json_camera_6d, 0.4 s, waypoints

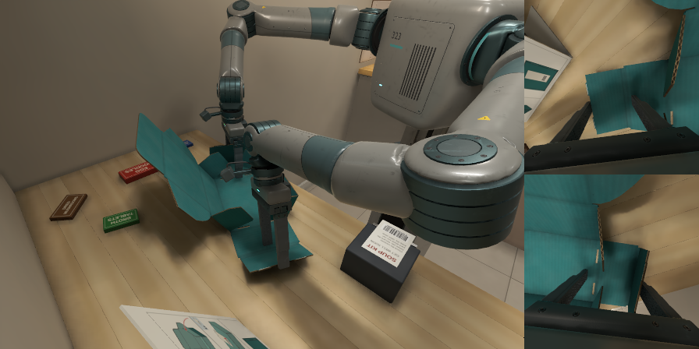R -96 -34 918, -2 82 57, -32 -55 77, 111. L 29 175 608, 9 96 26, -31 -22 92, 92. Base. Camera 1405, 2 -82 -57
{"right": {"position": [-0.096, -0.034, 0.918], "rotation": [-0.948, 0.167, -0.272, -0.319, -0.547, 0.774], "gripper": 0.111}, "left": {"position": [0.029, 0.175, 0.608], "rotation": [-0.946, 0.169, -0.278, -0.311, -0.222, 0.924], "gripper": 0.092}, "base": [0.000, 0.000, 0.000]}

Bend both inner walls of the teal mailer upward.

{"right": {"position": [-0.096, -0.019, 0.926], "rotation": [-0.948, 0.164, -0.273, -0.317, -0.584, 0.747], "gripper": 0.110}, "left": {"position": [0.023, 0.141, 0.613], "rotation": [-0.947, 0.168, -0.273, -0.320, -0.435, 0.842], "gripper": 0.111}, "base": [0.000, 0.000, -0.001]}
